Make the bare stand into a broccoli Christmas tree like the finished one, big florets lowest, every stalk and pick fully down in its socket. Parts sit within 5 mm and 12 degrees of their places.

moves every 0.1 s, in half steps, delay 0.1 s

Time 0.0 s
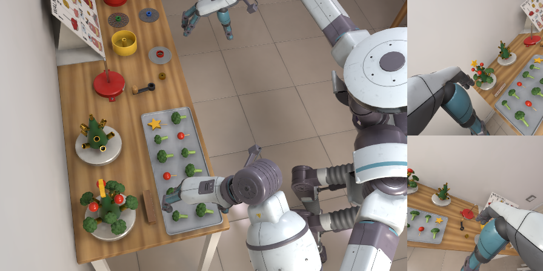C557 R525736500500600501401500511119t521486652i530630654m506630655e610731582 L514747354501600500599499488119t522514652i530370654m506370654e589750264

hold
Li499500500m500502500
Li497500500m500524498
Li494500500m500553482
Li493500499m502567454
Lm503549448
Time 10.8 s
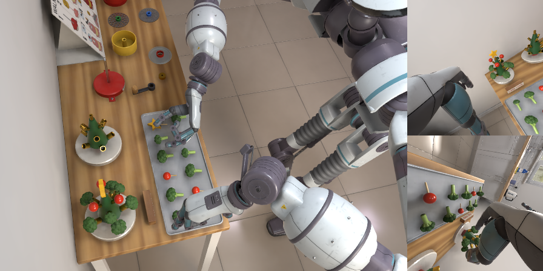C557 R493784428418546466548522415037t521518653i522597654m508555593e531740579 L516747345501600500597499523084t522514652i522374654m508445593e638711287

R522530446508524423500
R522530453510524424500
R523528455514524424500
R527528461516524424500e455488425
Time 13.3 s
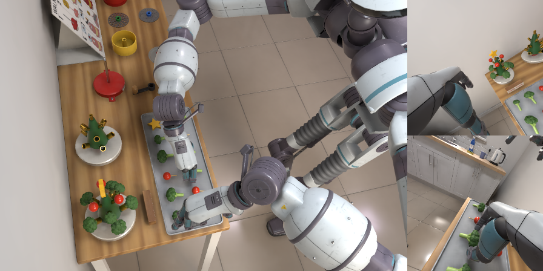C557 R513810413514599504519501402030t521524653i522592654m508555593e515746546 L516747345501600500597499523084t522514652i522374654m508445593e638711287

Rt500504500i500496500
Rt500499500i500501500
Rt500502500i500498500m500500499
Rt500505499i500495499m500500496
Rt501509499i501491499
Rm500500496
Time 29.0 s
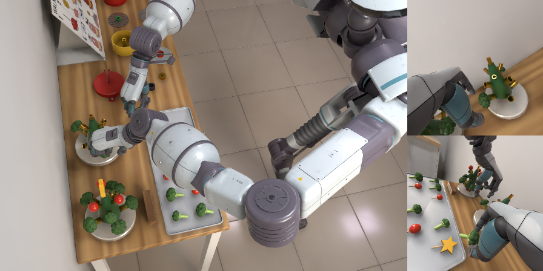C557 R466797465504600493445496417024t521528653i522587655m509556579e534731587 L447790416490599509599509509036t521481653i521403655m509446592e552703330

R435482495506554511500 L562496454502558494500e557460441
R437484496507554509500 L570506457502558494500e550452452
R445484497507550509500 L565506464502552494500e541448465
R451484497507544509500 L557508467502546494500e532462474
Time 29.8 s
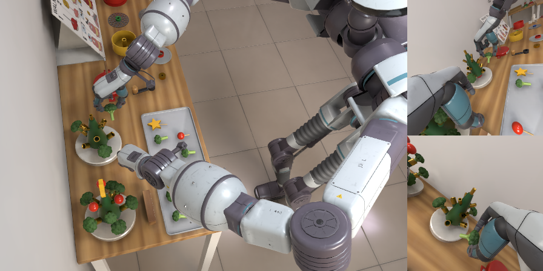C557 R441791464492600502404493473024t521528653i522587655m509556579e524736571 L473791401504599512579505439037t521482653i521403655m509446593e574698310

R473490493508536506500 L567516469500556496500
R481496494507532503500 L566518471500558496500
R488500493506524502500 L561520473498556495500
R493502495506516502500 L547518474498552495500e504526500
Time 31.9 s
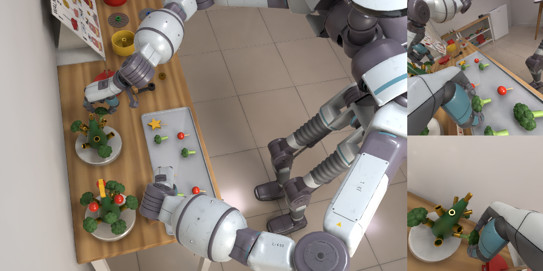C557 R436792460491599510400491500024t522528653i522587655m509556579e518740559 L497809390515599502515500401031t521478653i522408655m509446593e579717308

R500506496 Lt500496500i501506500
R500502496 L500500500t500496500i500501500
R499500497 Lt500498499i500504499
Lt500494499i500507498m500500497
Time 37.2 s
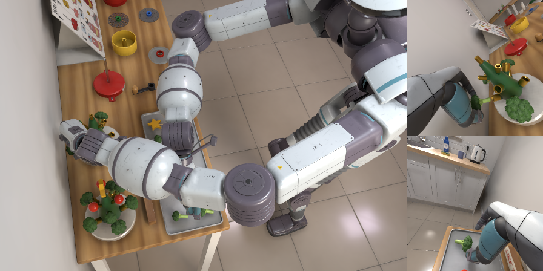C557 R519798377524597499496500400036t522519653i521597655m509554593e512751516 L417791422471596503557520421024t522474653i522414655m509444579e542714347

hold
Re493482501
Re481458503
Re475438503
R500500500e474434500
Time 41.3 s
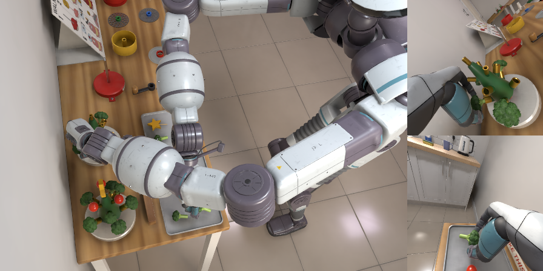C557 R518804380521598495471501404023t522527653i522587655m509555579e502716517 L421796425471596503557519420027t521475653i522413655m509444579e542714347

R459446546504556506500 Lt500501500i500499500
R459448552507558505500 Lt500503500i500497500
R457448558507558503500 L501494498t500507500i499491500m500501504
R457450562507558503500e504480538 L502486494t500506500m500500507
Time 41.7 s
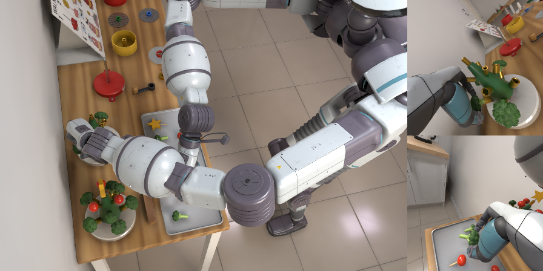C557 R510794389515599492439503421024t522527653i522587655m509555579e502715525 L421796426472596503557519420030t521478653i522411655m509444579e542714347

R460450566507558503500e502474531 L507478488t500502500i499495500m500500507
R464452567509558504500e502474527 L512476481m500500508
R463456569510558502500e502474516 L515474474m500500507
R465458570510558502500e501470513 L522470468t500496500i500502500m500501506
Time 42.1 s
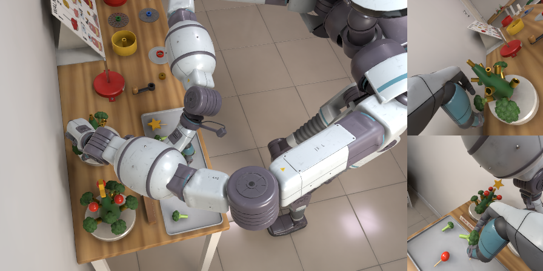C557 R500782404509599491410504457024t522527653i522587655m509555579e503710534 L423790422471596503557519420036t521481653i521404655m509445590e544710342

R466462571511558500500e500474511 L529474460t500498500i500501500
R466464571512558498500e500476506 L538472455t501495500i501504500m500501500
R467466569510558498500e500478504 L546468452501504498500t500499500i500502500m500500501
R470472568510558498500e499480502 L554466449500508494500
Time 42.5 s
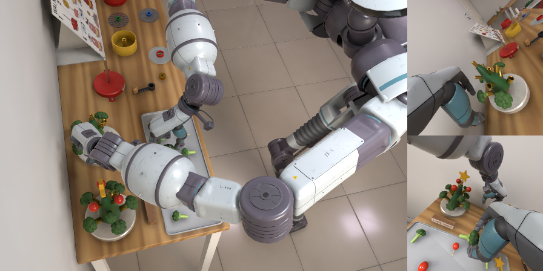C557 R493775417506600493400505493024t522527653i522587655m509555579e504706537 L429785414471596503556519420031t521478653i522406655m509446592e549706335

R471476566510558496500e499484497 L563466446501512492500t500496499i500505499m500499499
R469480565511558494500e499490493 L572466446500514489500t500499500i500501500m500499500
R468482561511558494500e498486495 L583460446501516487500t500498500i500503500
R472490558509556493500e498460490 L593462448502518486500t500501500i500499500m500500501
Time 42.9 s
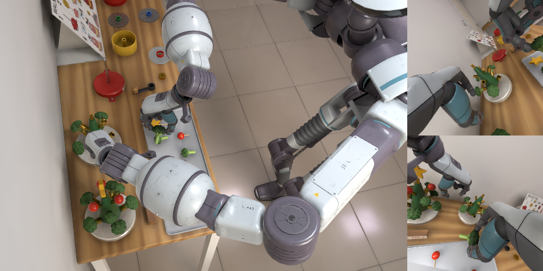C557 R486770431506600495406507534024t522527653i522587655m509555579e504703538 L443778403476597505550517415028t521476653i522409654m509445592e560704322

R472494553508558492500e497428481 L605464450501522483500
R469498548508558492500e497414475 L614468454499524482500i500499500
R467506543508558492500e498420469 L621478459498528480500e560490455
R466512536506558492500e499438465 L622492462497530477500e555492462
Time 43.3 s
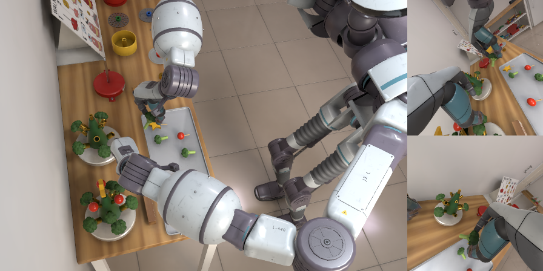C557 R479770443508600496432509573024t522527653i522587655m509555579e504688535 L470771393489599507536511407029t521476653i522408654m509445593e577701308

R462520530503558493500e497462464 L617512462495534474500e545500471
R460532523504558491500e493482458 L610542459494534474500t500499500e532514481
R454542511503556493500e492498451 L584574453493532475500e517526490
R448544500502552494500e491518449 L559592446493528480500e505532498
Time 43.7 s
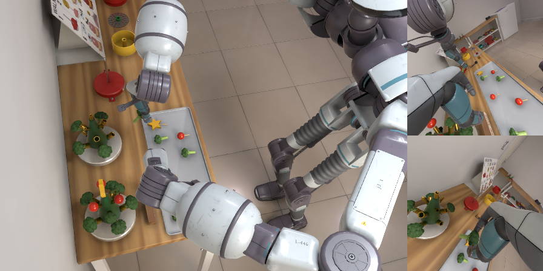C557 R472774447512599494464510593024t522527653i522587655m509555579e503683530 L491775386504600505518504402029t521476653i522408654m509445593e584702303

R448552494500542494500e489538454 L537602446495520485500e499538502
R451550488500530496500 L522592451498510490500e504536500
R460544488 L513572462e507528499
R467534491499504502500 L511550472
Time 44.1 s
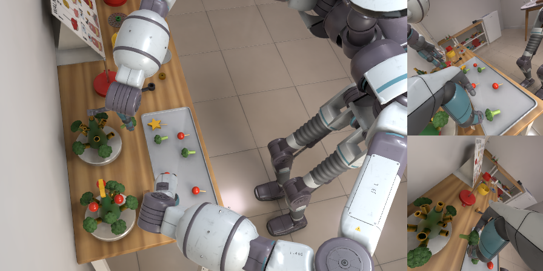C557 R462785445514599491491510599024t522527653i522587655m509555579e501689520 L498795375513599501507501400028t521476653i522408654m509445593e586709302

R475524492 L508526486
R482518497 L504510495
R490510498
hold
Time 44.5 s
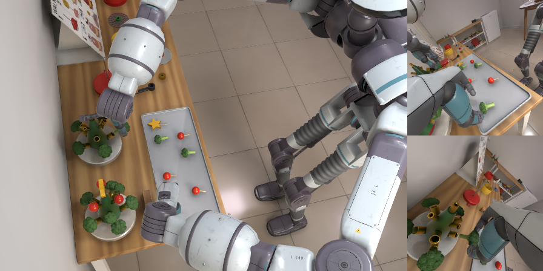C557 R457789444513599491491510599024t522527653i522587655m509555579e501693515 L500800372513599501506500400028t521476653i522408654m509445593e587712302

R500502500
hold
hold
R498502499503502499500 L504518502
R496506500 L506534502500502500500
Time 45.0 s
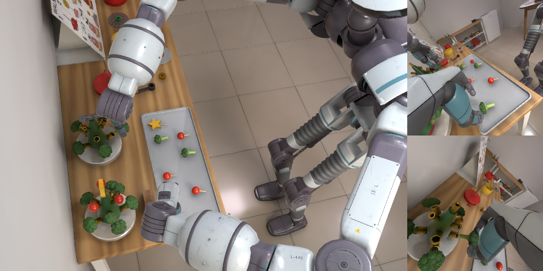C557 R456790444513599491491510599024t522527653i522587655m509555579e501694515 L500800372513599501506500400028t521476653i522408654m509445593e587712302

R494508498 L506544500
R492508499 L504540500t500499500i500501500
R492508499 L504534500t500495500i500504500e497508503
R492508499 L504526502
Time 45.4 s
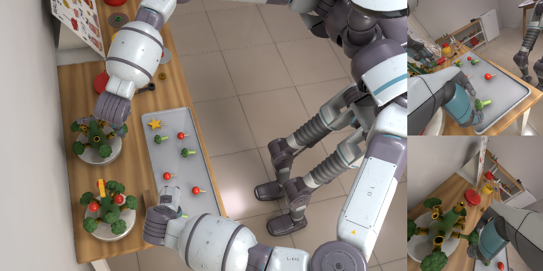C557 R455792444513599492492509599024t522527653i522587655m509555579e500695513 L501809372513599501506500400027t521474653i522409655m509445593e586716303

R490508498 L502514501t500496500i500504500
R490508498 L502510501t500497500i501504500
R494506500 Lt500497500i501504500
Lt500497500i501504500
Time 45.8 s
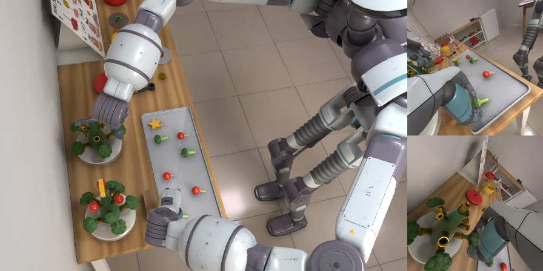C557 R453793443513599492492509599024t522527653i522587655m509555579e500696512 L502811373513599501506500400020t522470653i523414655m509445593e586717303

Lt500496500i500504500
Lt500496500i500504500
Lt500498500i500502500
Lt500495499i500505499m500500497
Lt500492498i501508498m500501496
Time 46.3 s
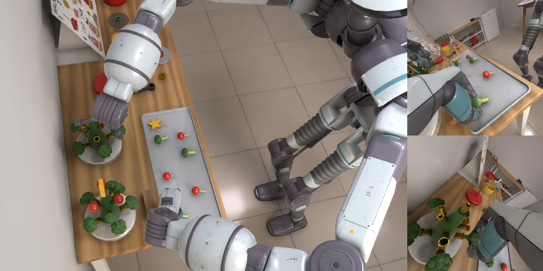C557 R453793443513599492492509599024t522527653i522587655m509555579e500697512 L502811373513599501506500400017t522468653i523416655m509445593e586717303

hold
Lt500490498i501510498m500500496
Lm500500496
R498502499 Lt501491498m500500496
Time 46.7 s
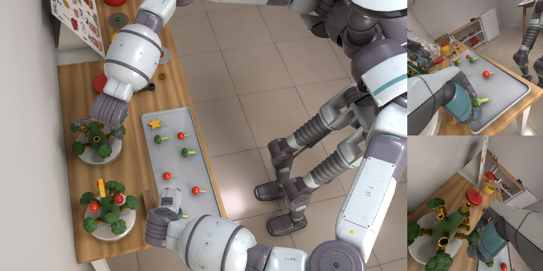C557 R453793443513599492492509599024t522527653i522587655m509555579e500697512 L502811373513599501506500400014t521466653i523418655m509446588e586717303

R494506500 Lm500500496
R490510498t500506499i501493499m500501499
R492508499t500502500i500498500m500501500 Lm500500496
R494506498t500499500i500501500m500499500
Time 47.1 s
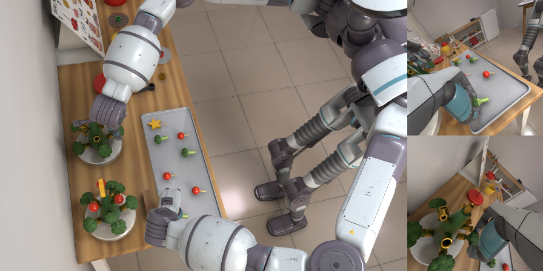C557 R452795443513599492492509599024t522527653i522587655m509555579e500697511 L502811373513599501506500400014t521466653i523418655m509446583e586717303

Rm500499501 Lm500499497
Rt500499500i500501500
hold
Rt501497500i500503500
R502494501500494500500t501493500i499508500m500500504
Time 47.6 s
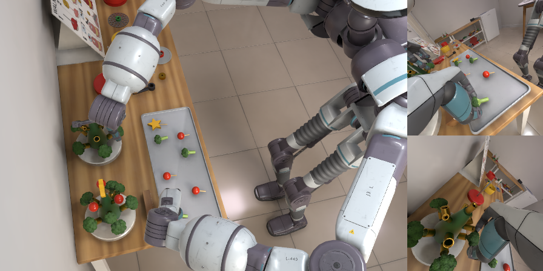C557 R451795443513599492492509599027t521525653i522589655m509555579e500698510 L502811373513599501506500400014t521466653i523418655m509445580e586717303

R506486502499486502500t500492500i499508499m500500507
R508478506500476504500t500496500i500505500m500500507e502468520 L497494501499494502500m500499499
R514474508500468504500t499500500i500501500m500500508 L496486505500484506500
R521472511500458506500t500502500m500500506 L488478512501476509500
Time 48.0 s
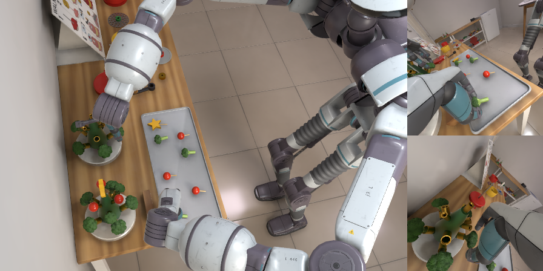C557 R452792444512599494479509597037t522518653i521597655m509554587e501692514 L501811373512599501509500400015t521466653i523418655m509444579e588716302

R531480515500452506500t500504500i500498500m500500505 L482476518500470511500
R534484518497446507500t500505500i500495500e510464565 L466470529499462513500
R535488519497444507500m500500501e513464568 L456466538498456514500
R537492520495444507500t500501500i500498500e515470569 L448462548498452516500
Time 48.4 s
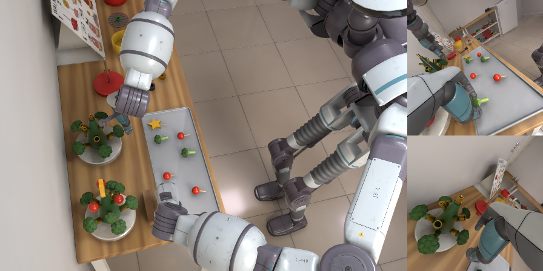C557 R458788446510599496450508586033t521522653i521595655m509554592e502687523 L497806376505600502528500404015t521466653i523418655m509444579e591714301

R538496518495446507500i500498500e517478570 L444462552496452516500
R536498517495450507500t500501500i500499500e518482570 L444464552496456516500
R531500515494456504500e518486561 L447468550495460513500e461458521
R529502514495458502500e519490560 L450470548495462513500e466492520
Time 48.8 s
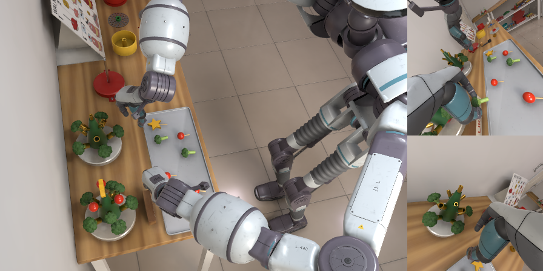C557 R465787450506600496421507560030t521523653i522592655m509554592e505682537 L485799386495600499558502419015t521466653i523418655m509444579e586705302

R529502514495456502500e521494565 L446472551493460512500e467530523
R531500515494454504500e525496571 L438468550492456514500e457538530
R534500516492450503500e530498575 L431466556490454513500
R538504518490446502500e536504586 L426464563486450514500
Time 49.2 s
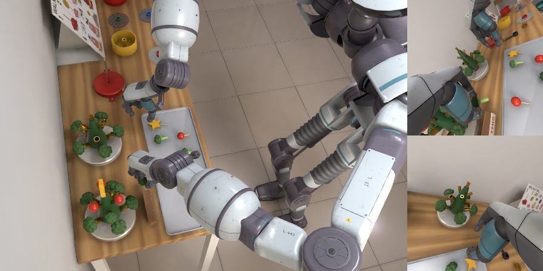C557 R471787453505600494405506532029t521524653i522592655m509554592e509680550 L473793396489599492579504438015t521466653i523418655m509444579e578707307

R535500519488442502500e542504591 L420458567484448513500
R537504520489442500500e547530600 L420462567485448511500
R537504520489442500500e551540597 L426470558485450509500
R534500518489444500500 L431468552484454508500
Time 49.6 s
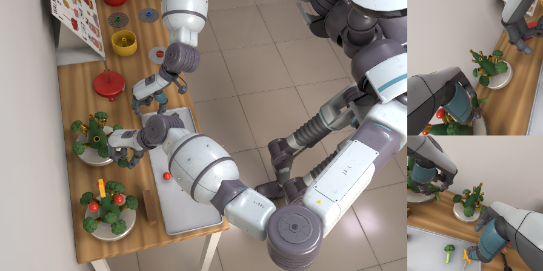C557 R481787457507599490401506486029t521524653i522592655m509554592e519684572 L455784409488597477596506473015t521466653i523418655m509444579e555708328

R536500517490442498500e550524577 L442478545484458507500
R535496515491442496500e547522565 L447478539485462505500
R534500516490442494500e542520556 L457484532486464503500
R531496515490444494500e533504540 L463486528488468502500
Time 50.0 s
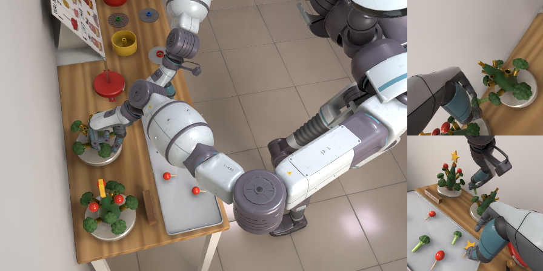C557 R488787460512599489413505451029t521524653i522592655m509554592e526688583 L445780417492594467600508498015t521466653i523418655m509444579e544708343

R529500514492448494500e522490524 L476500521489474500500
R520488510492452494500 L482490512490482502500
R522498509494456493500e506498507 L495506507494486500500
R520498508494458493500e510540517 L497508501
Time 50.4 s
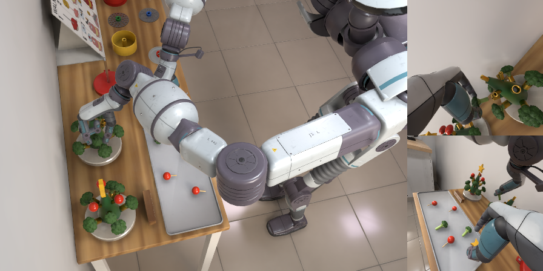C557 R494786463519598489438503421029t521524653i522592655m509554592e531686589 L439777421499591459598509517015t522466653i523418655m509444579e536706357

R522494509495456491500e511562520
R521488511495452491500 L497494501499500502500
R528492511496446490500
R526490511496444490500
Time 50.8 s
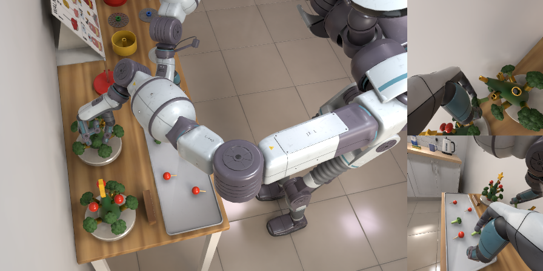C557 R499785465526596493467502406029t521524653i522592655m509554592e533694592 L438778421500591458598509520015t522466653i523418655m509444579e535708359

R525490508496444490500
R520492508498448490500e472514469
R517494507500454489500
R514494504501462492500
